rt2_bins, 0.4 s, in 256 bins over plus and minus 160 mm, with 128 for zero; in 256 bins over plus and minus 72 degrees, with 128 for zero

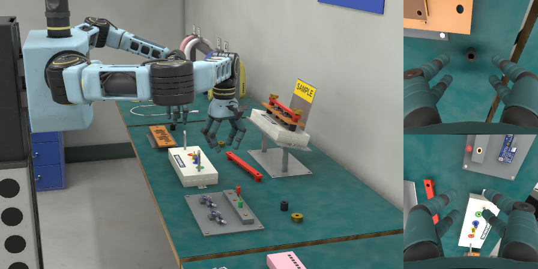R 468 -163 933, 0 0 -100, -97 -23 0, 37, tips 19 -27 131, 19 27 131, -19 26 131, -19 -26 131. L 445 410 844, 0 0 -100, -10 100 0, 60, tips 19 38 131, 19 -38 131, -19 -38 131, -19 38 131. Base. Camera 80 -1548 1436, 22 92 -31, 97 -23 0

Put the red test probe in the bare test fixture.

0 136 101 89 129 127 125 170 128 128 128 128 128 128 128 128 128 128 128 128 128 128 128 128 128 128 118 128 128 128 128 128 128 128 128 128 128 128 128 128 128 128
